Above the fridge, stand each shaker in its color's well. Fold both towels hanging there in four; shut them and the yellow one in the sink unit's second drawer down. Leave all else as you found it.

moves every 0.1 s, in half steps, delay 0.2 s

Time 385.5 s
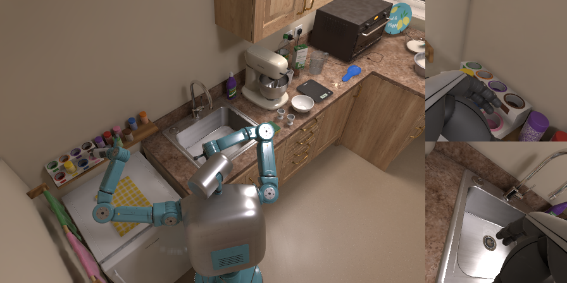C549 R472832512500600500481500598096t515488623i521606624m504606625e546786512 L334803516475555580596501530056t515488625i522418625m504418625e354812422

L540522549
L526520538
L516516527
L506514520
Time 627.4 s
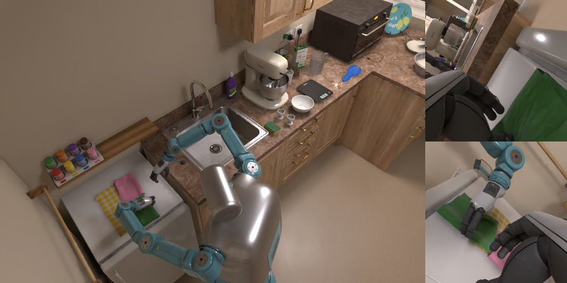C549 R405855497490600500417492444045t515517624i521577625m504577625e493787531 L384882469494594534422517440029t515474624i521431625m504430625e411827389

L496504495t500500501i500503500m500502500
L496502495t500499501i500505500m500504500
L495502497t500499501m500504501
L495502497t501498501i500505500m500504501
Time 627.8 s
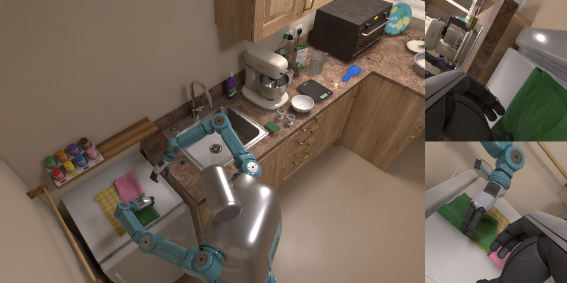C549 R404855497490600500417492444045t515517624i521577625m504577625e493787531 L383882468495594534422517440024t515472624i521434625m504432625e411827389

L497502498t500498501m500505500
L496502495t500497501i500505500m500506500
L495502497t500496500i500506500m500506500
Lt500496500i500506500m500505500
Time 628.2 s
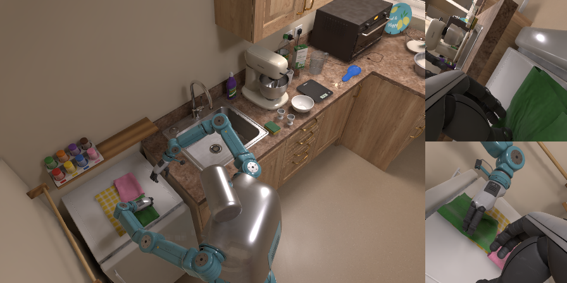C549 R405855497490600500417492444045t515517624i521577625m504577625e493787531 L382882468495594534422517440014t515468624i521439626m504438626e411827390

L498502499t500496500i500506500m500506500
L499502497t500496500i500506500m500506500
Lt500495500i500507499m500506500
L500502500t500495500i500508498m500506499
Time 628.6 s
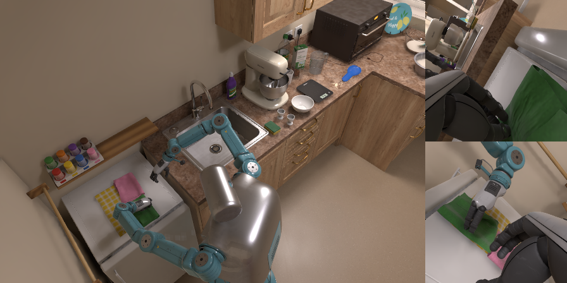C549 R405855497490600500417492444045t515517624i521577625m504577625e493787531 L382882467495594534422517440003t515463624i521445626m504445626e411826390

Lt500495500m500506499
Lt501493500
hold
Lt501492497i499505498
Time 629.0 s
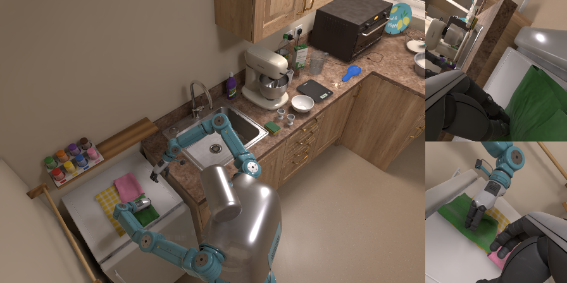C549 R405855497490600500417492444045t515517624i521577625m504577625e493787531 L382882467495594534422517440000t514460625i522451625m504452626e411826390

Lt502483494i498510496m500506497
Lt503477491i498515494m501508496
Lt503476491i498515493
Lm501508496
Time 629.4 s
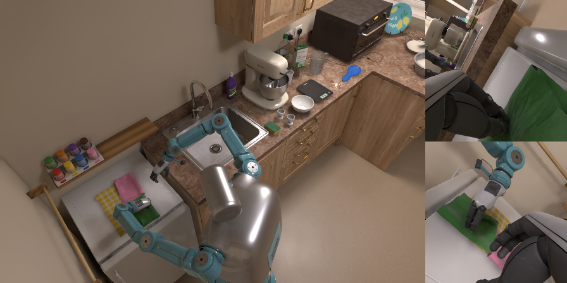C549 R404855497490600500417492444045t515517624i521577625m504577625e493787531 L382882467495594534422517440000t513458625i521451625m504452626e411826390

hold
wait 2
L502500501
L505502503
L507502507
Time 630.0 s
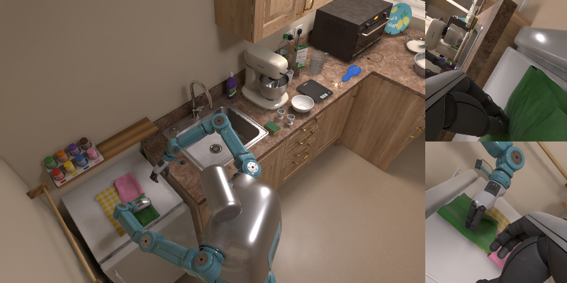C549 R404855497490600500417492444045t515517624i521577625m504577625e493787531 L382882467495594534422517440000t513457625i520452625m504452626e411826390

L512502510
L516502513
L517502514
L519500515
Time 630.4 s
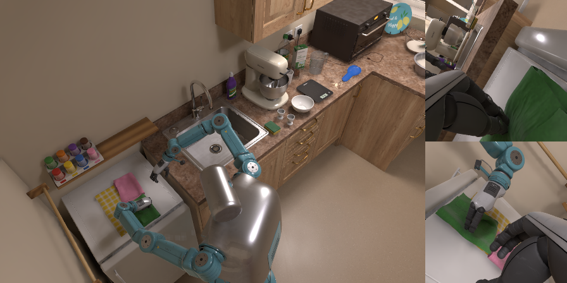C549 R404855497490600500417492444045t515517624i521577625m504577625e493787531 L383883468495594534422517440000t513457625i520452625m504452626e411827390

L519502515
L518502516
L518502516
L519502515
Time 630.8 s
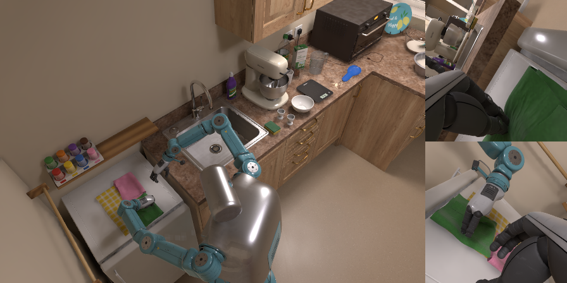C549 R404855497490600500417492444045t515517624i521577625m504577625e493787531 L387883471495594534422517440000t513457625i520452625m504452626e411828389

L517502514
L514500511
L512502510
L508502505
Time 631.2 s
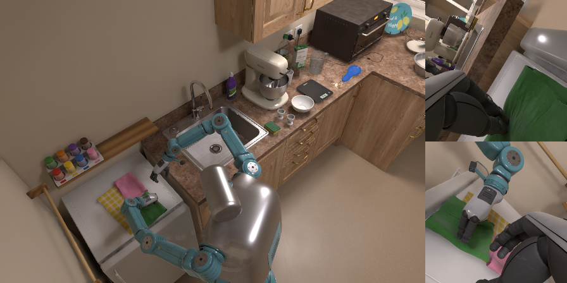C549 R404855497490600500417492444045t515517624i521577625m504577625e493787531 L391883474495594534422517440000t513457625i520452625m504452626e412829390

hold
L500502500
hold
hold
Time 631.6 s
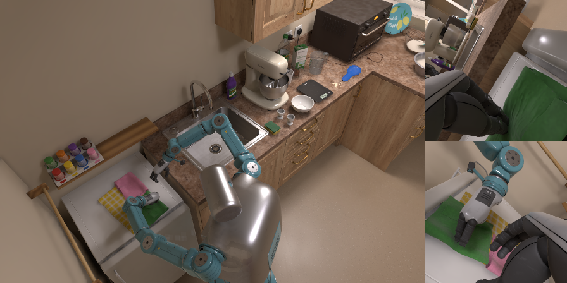C549 R404855497490600500417492444045t515517624i521577625m504577625e493787531 L393883476495594534422517440000t513457625i520452625m504452626e412830390

L500498500
L501492498
L502486497
L507478493498500499500
L513474487496500500500
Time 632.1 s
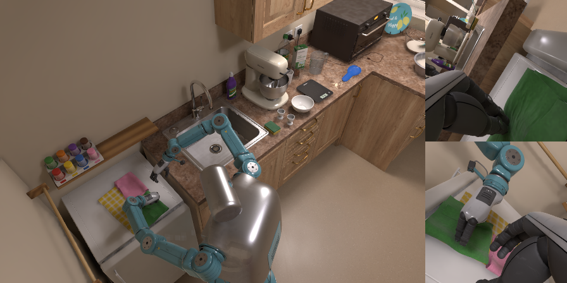C549 R404855497490600500417492444045t515517624i521577625m504577625e493787531 L393882475495594534422517440000t513457625i520452625m504452626e412830389

L520482480493498500500
L528494475492498502500
L532500473489498502500
L533500471489498502500t502500499i501498500m500498499
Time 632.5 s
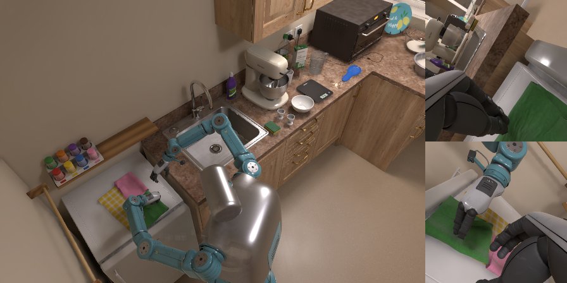C549 R404855497490600500417492444045t515517624i521577625m504577625e493787531 L396878472494595530422515439000t513457625i520452625m504452626e409830383

L530502472490498501500
L528506475490498501500t502500499i501498500m500498499
L519514481493500500500t501497499i500501500
L512522489t501495498i500502499m500501499
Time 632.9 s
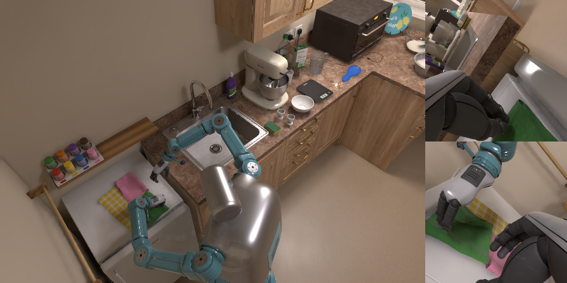C549 R404855497490600500417492444045t515517624i521577625m504577625e493787531 L403878466492597522423508436000t514458625i521449625m504450625e406831375

L504524493i500503499e500504496
L501516498t501495499i500506499m500505500
L500506500t502487497i498511497m500508499
Lt503479493i497515494m501509497
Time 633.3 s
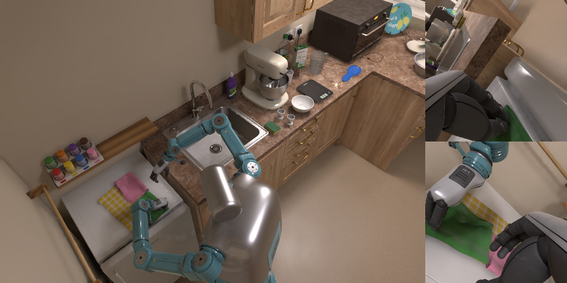C549 R404855497490600500417492444045t515517624i521577625m504577625e493787531 L405882463492598520423507436000t514457624i522449625m504450625e406832373

Lt504477491i497516493m501509495
Lt504477491
hold
Li497512494
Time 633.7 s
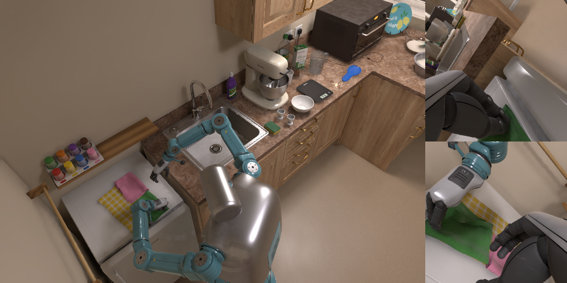C549 R404855497490600500417492444045t515517624i521577625m504577625e493787531 L405883463492598520423507436000t513457625i522453624m504453626e406832373

Lm502507496
L502500501
hold
hold
hold
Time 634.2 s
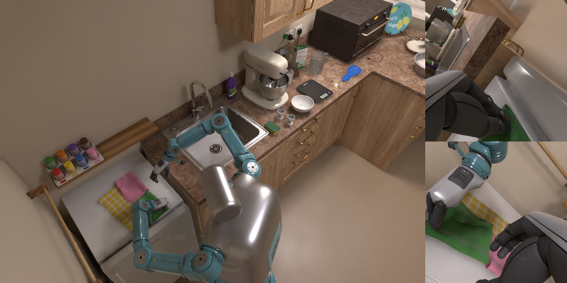C549 R404855497490600500417492444045t515517624i521577625m504577625e493787531 L405883463492598520423507436000t513456625i522454624m505452626e406832373

hold
L500502500
hold
L500504500
hold
L500504500
hold
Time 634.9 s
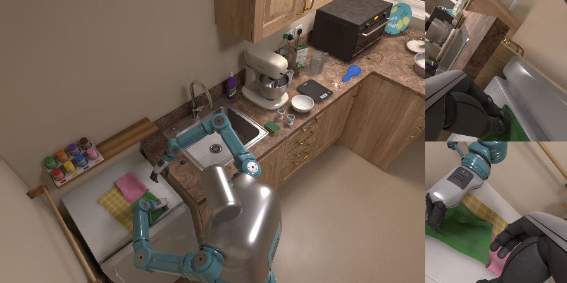C549 R404855497490600500417492444045t515517624i521577625m504577625e493787531 L405883463492598520423507436000t513457625i522454624m505452626e406832373

hold
L502502501
L504502505
L509502508
L512502510
L514502511
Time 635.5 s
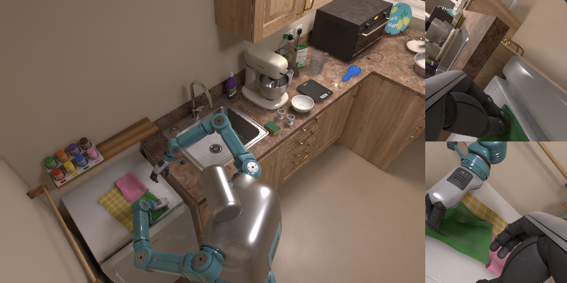C549 R404855497490600500417492444045t515517624i521577625m504577625e493787531 L406883464492598520423507436000t513457625i522454624m505452626e406832373

L516502513
L519502515
L519502515
L519502515
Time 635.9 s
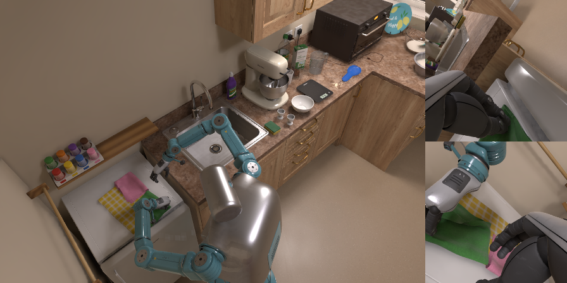C549 R404855497490600500417492444045t515517624i521577625m504577625e493787531 L408883466492598520423507436000t513457625i522454624m505452626e407833375

L518502516
L518502516
L519502515
L517502514
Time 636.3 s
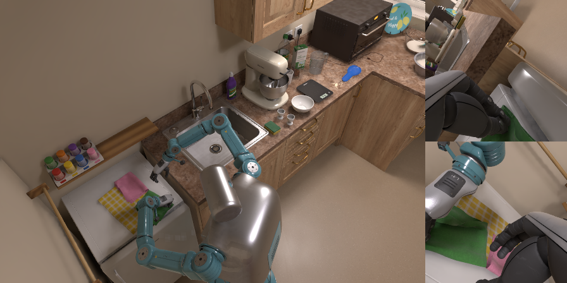C549 R404855497490600500417492444045t515517624i521577625m504577625e493787531 L412883469492598520423507436000t513457625i522454624m505452626e408833377

L516502513
L514504511
L512502510
L507502507
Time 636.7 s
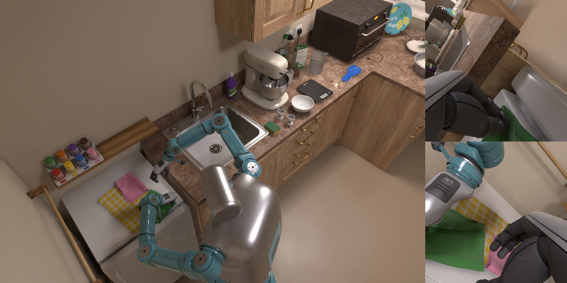C549 R404855497490600500417492444045t515517624i521577625m504577625e493787531 L416883472492598520423507436000t513457625i522454624m505452626e409833380

L503502502
hold
hold
R505494508499504502500t500503500i500497500m500497500 L497496501t504478492
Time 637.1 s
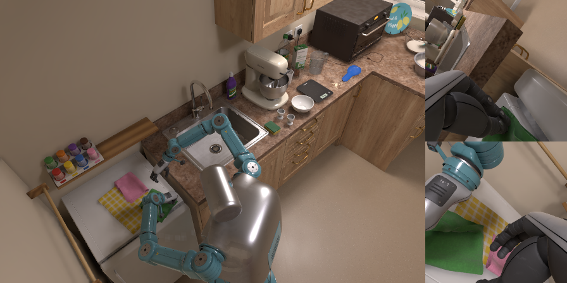C549 R404855497490600500417492444045t515517624i521577625m504577625e493787531 L418883474492598520423507436000t513457625i522454624m505452626e409833381

R509486515498510503500i500498500m500499500 L496488502t503489496i499501500m500500498
R515476524496518507500t500509499i500495499m500497499 L493476503t503508499i500487502m499488500
R521470530492522509500t500500501i500499500m501500500e552496519 L491468503500498500500t502520500i501477502m499478500
R524468532492524509500t500506499i500495499m500497499e560506522 L488472504498496499500t502519500i501477500m500479500
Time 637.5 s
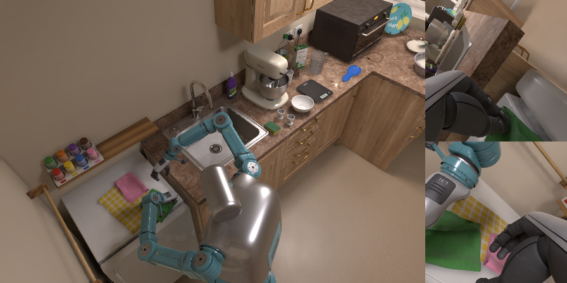C549 R406853499488599499415490449041t515519624i521575625m504575625e495786532 L417882474492598520423507436000t513457625i522452625m505450626e409833381

R526468533492526509500t500499500i500499500m500499500e559506519 L487480509498494499500t500517500i499483500m500486500
R523468534492526509500t500505499i500498500e558508516 L484488514497490498500i499492499
R524466532493524510500t500498501i500501501m500499501e553512513 L483492515497486498500
R523470531495524508500m500499501 L483500515495484497500
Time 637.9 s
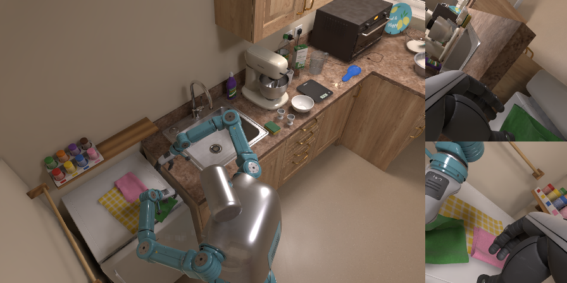C549 R411846506481598496408481466034t515523624i521571625m504573625e507786535 L415876475492598519425507434034t515477625i522427626m504428626e408830382

R518472531495526508500 L480498516497484498500
R513480525497526508500 L480498516497486498500
R508486517500526507500 L481498514497486498500
R505490515500528507500 L481500514494484498500
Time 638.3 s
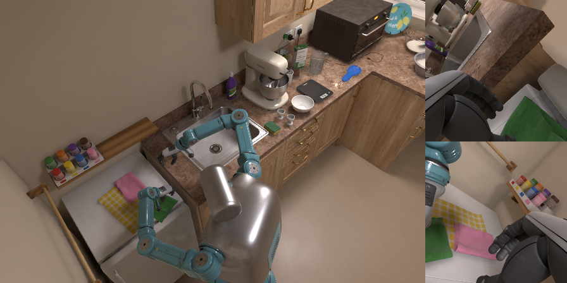C549 R415839513473596496405473485035t515522625i521572626m504572626e518787538 L411876479492599515434506426039t515480625i521426625m504427626e409828385

R503490514500528507500 L482500517494484498500
R502490516500526507500 L482500517497486498500
R502488516500526507500 L482498517497486498500
R503490514502528508500 L481500514497484498500e504482519
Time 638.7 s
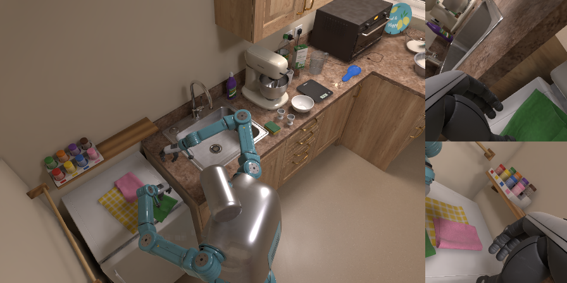C549 R416837516468595502405468503036t515522625i521572626m504572626e522789538 L407876482493599510442504418039t515480625i521426625m504427626e410826390

R503490514502528508500 L483502515497486498500e507480519
R503490514500526507500 L486512510496490500500e508490517
R502490516500526507500 L491520506497494501500e507500514
R501490513501524506500 L495526504e507506507
